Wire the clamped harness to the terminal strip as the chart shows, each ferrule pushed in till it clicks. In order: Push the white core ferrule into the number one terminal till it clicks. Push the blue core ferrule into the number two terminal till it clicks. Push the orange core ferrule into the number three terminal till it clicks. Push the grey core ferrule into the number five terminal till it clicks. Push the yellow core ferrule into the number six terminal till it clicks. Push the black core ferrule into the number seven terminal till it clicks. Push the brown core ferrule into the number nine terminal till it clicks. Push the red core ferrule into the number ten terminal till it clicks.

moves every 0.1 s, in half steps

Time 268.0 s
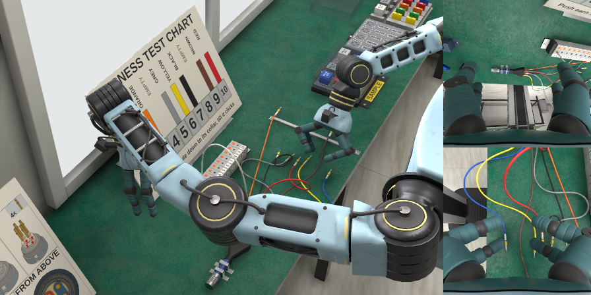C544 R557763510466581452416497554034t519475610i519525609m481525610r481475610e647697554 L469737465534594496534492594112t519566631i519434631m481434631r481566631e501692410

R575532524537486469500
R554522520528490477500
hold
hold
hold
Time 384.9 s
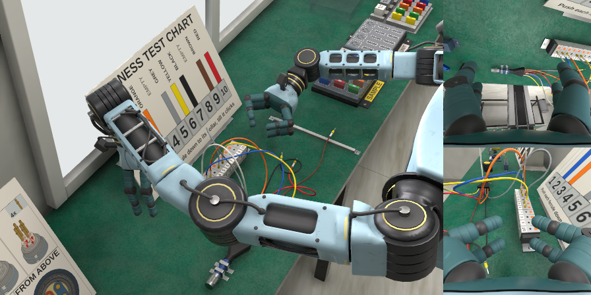C544 R524758529443537427419491558035t519475610i519525610m481526610r481475610e627722546 L469737465534594496534492594112t519566631i519434631m481434631r481566631e501692410

R534506497540474478500
R533508496540476478500
R531510497541476479500
R531512497541476479500
R530514499541476479500
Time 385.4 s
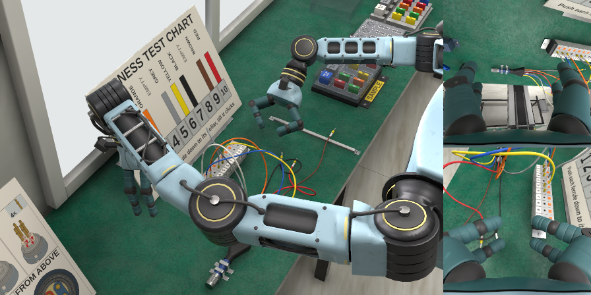C544 R530760529462564433409489541035t519475610i519525610m481526610r481475610e626715550 L469737465534594496534492594112t519566631i519434631m481434631r481566631e501692410

R528516497540476478500
R528516497540476478500
R527516499540476478500e472478508
R527516499540476478500e472478508
R528518500541476479500
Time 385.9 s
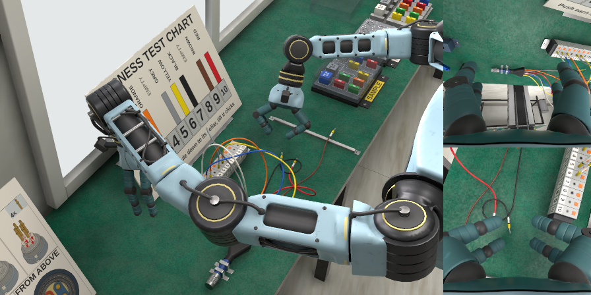C544 R536765529484584449403495523035t519475610i519525610m481526610r481475610e622710552 L469737465534594496534492594112t519566631i519434631m481434631r481566631e501692410

R527516499538476479500
R520512500527482485500
R511506500516490490500
hold
hold
